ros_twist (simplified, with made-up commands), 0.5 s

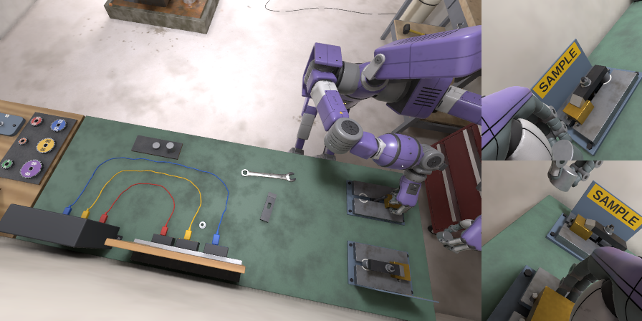R 496 188 52, 0 2 -100, 100 -3 0, 46, tips 15 16 125, 23 76 126, 6 77 125, -10 43 56. L 620 280 152, 0 0 -100, -91 43 0, 23, tips 15 -28 124, 23 -66 125, 6 -66 125, -10 -43 56. Base. Camera 809 -403 878, -40 -4 -91, -18 98 4

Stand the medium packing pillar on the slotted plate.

right_twist: {linear: {x: -0.001, y: 0.000, z: 0.000}, angular: {x: 0.00, y: 0.00, z: 0.00}}
right_gripper: {position: 0.054}
right_thumb: {thumb_x: -0.005, thumb_y: -0.077, thumb_z: 0.022}
right_index: {index_x: 0.003, index_y: 0.048, index_z: 0.009}
right_middle: {middle_x: 0.001, middle_y: 0.044, middle_z: 0.011}
right_ring: {ring_x: 0.000, ring_y: 0.000, ring_z: 0.000}
left_twist: {linear: {x: 0.000, y: 0.000, z: 0.000}, angular: {x: 0.00, y: 0.00, z: 0.00}}
left_gripper: {position: 0.008}
left_thumb: {thumb_x: 0.000, thumb_y: 0.000, thumb_z: 0.000}
left_index: {index_x: 0.000, index_y: 0.000, index_z: 0.000}
left_middle: {middle_x: 0.000, middle_y: 0.000, middle_z: 0.000}
left_ring: {ring_x: 0.000, ring_y: 0.000, ring_z: 0.000}
cmd_vel: {linear: {x: 0.000, y: 0.000}, angular: {z: 0.000}}
